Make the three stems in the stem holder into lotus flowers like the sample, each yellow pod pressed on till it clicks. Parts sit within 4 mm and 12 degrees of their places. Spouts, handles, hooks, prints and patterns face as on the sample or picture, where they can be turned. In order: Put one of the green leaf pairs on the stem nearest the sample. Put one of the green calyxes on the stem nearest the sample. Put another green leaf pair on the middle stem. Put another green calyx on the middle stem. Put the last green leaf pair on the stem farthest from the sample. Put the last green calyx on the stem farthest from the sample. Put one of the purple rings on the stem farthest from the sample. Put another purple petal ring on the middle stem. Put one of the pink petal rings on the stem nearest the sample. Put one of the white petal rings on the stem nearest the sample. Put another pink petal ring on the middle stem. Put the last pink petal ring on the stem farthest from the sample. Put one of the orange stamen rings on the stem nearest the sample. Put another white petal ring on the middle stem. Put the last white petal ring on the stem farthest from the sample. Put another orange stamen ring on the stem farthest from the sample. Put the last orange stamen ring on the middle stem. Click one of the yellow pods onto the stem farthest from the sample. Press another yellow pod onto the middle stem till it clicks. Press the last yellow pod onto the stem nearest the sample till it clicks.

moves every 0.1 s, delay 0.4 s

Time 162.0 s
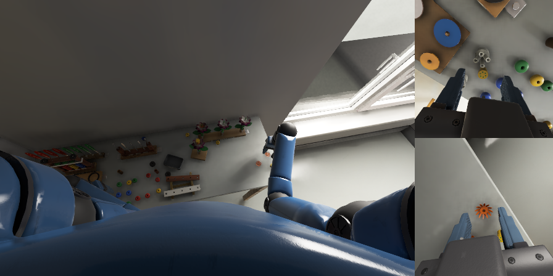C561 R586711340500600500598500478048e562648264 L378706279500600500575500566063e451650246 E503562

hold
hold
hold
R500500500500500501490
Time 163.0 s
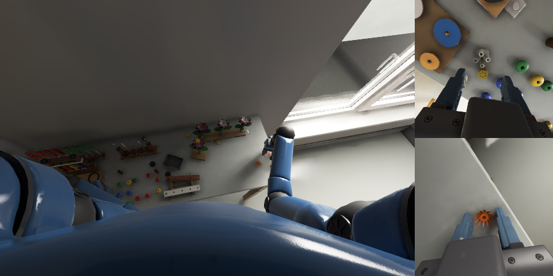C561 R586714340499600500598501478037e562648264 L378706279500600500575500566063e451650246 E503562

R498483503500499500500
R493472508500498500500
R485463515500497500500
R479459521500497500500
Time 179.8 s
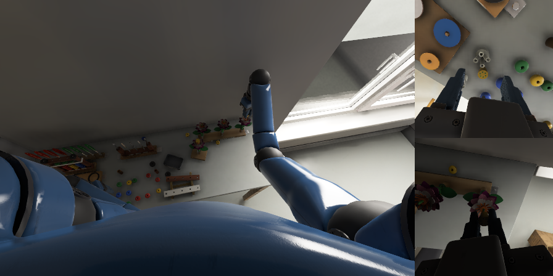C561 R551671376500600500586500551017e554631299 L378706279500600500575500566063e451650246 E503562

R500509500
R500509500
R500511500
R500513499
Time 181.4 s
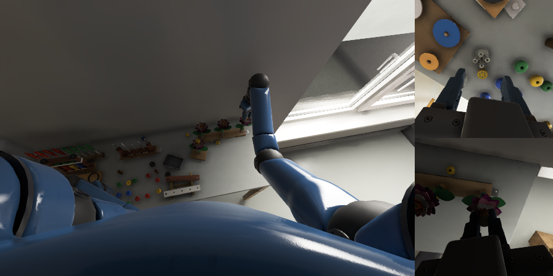C562 R551676376499600500586501551017e554632297 L378706279500600500575500566063e451650246 E503562

R500502500500502500500
R500504499500504500500
R500503499500503500500
hold
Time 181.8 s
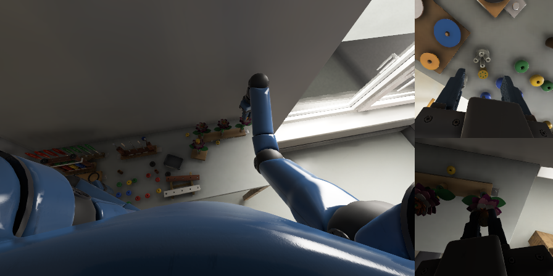C561 R551675376500600500586500551017e554632297 L378706279500600500575500566063e451650246 E503562

hold
R500500500500500500510
hold
hold
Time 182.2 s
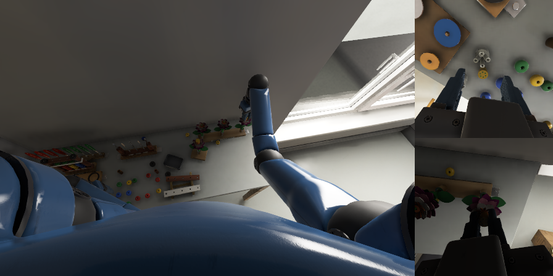C561 R551676376500600500588500548017e554633297 L378706279500600500575500566063e451650246 E503562

hold
R501494499
R502483498
R508483489
R519496473
R526510462500499500500
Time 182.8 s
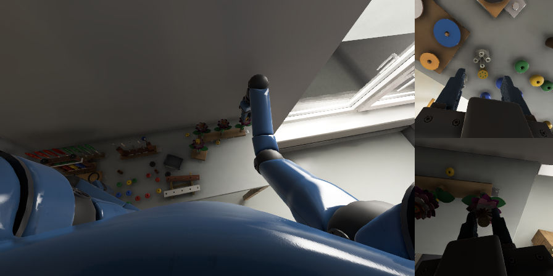C561 R550677376500600500588500548027e554633297 L378706279500600500575500566063e451650246 E503562

R528518459
R527524460499499500500
R526527462
R525528463500499499500
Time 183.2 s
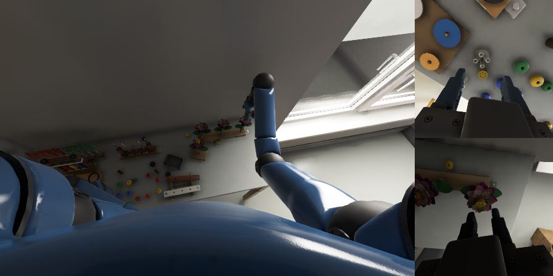C562 R555672370500600501588500548027e556636293 L378706279500600500575500566063e451650246 E503562

R525528463500499499500
R525529463500499500500
R525529463500499500500
R524529464
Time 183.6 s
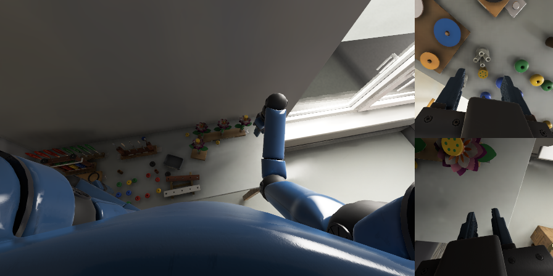C561 R569683351499600500587500550027e560646271 L378706279500600500575500566063e451650246 E503562

R523528467500499500500
R519524473
R513517480499499499500
R508510488
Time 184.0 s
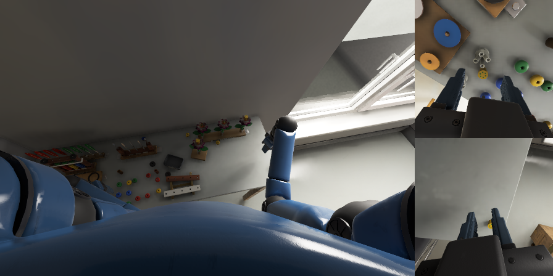C561 R580696334499600501586500551027e560649256 L378706279500600500575500566063e451650246 E503562

hold
hold
hold
hold
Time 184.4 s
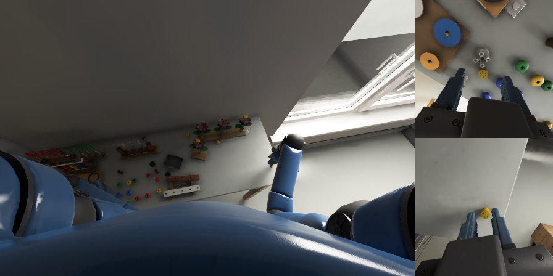C561 R587705324499600500585500552027e558650250 L378706279500600500575500566063e451650246 E503562

R500509500
R500517500
R500516500
R500510500
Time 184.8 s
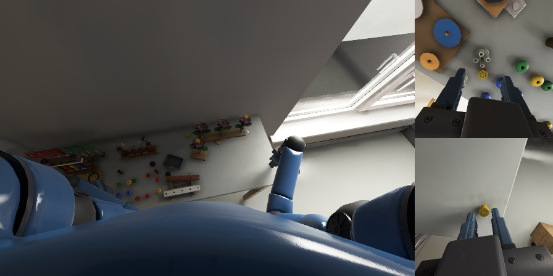C561 R588706323500600500585500552027e558650249 L378706279500600500575500566063e451650246 E503562

R500505500
hold
hold
R500499500501500500482
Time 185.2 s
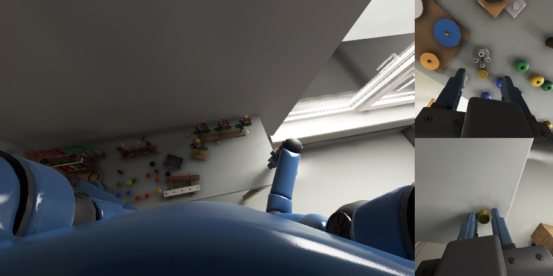C561 R588712323500600500585500552027e558650249 L378706279500600500575500566063e451650246 E503562

hold
hold
hold
hold
hold
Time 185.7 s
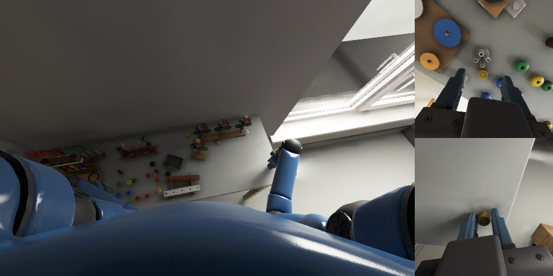C561 R588713323500600501585500552027e558650249 L378706279500600500575500566063e451650246 E503562

R499498500
R499490501500501500500
R497480502500502500500
R488472508499504500500
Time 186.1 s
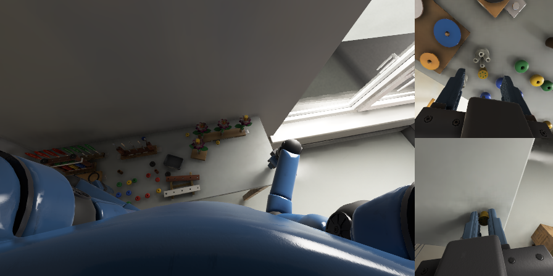C561 R588713323500600501585500552017e558650249 L378706279500600500575500566063e451650246 E503562

R479467515499507500500
R473467520500508500500
R469470523500508501500
R467473524500509501500
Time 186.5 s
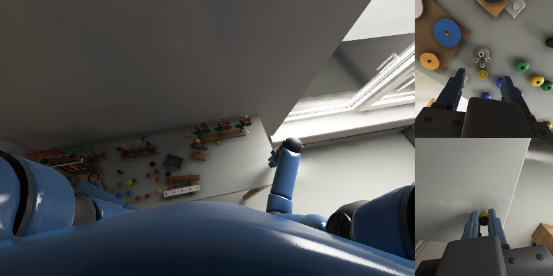C561 R587708324500600501586499551017e558650249 L378706279500600500575500566063e451650246 E503562

R466475525500509501500
R465476526500508501500
R464478526500508500500
R463480527501509500500
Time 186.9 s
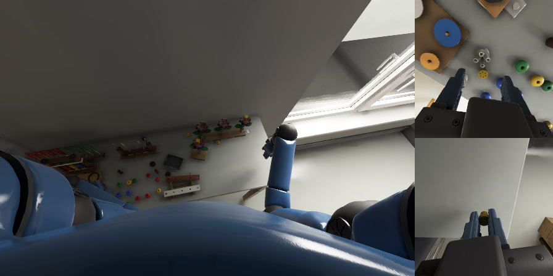C561 R574693333500600500592500539017e558649257 L378706279500600500575500566063e451650246 E503562

R463481528503509501500
R463483528503508501500
R463484528502508501500
R462485528500508501500
